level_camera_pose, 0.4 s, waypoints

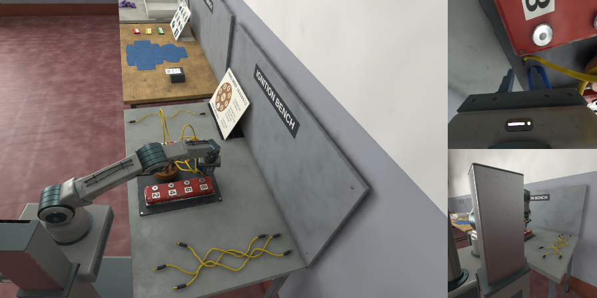R 14 1127 961, -2 97 23, -100 0 -8, 36. Base. Camera 1210, 6 71 71, 100 -9 0
R504782490498597523400500492036 B500500500

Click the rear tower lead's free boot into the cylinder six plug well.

R500789490498597523400500492036
